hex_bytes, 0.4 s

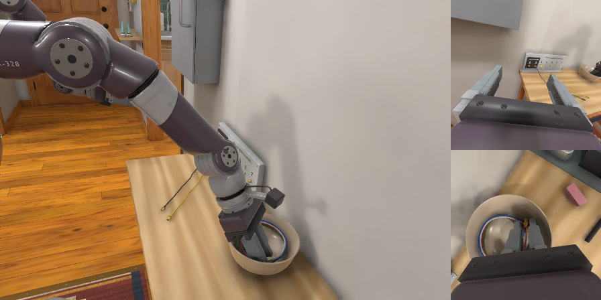R 107 455 442, 47 86 -19, -40 2 -91, 17. L -266 314 960, 98 18 5, 5 -4 -100, 94. Base. Camera 499, 3 45 89, 100 -7 0

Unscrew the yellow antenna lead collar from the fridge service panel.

84E8007447F28197F7D127FF801805800800800000800800800
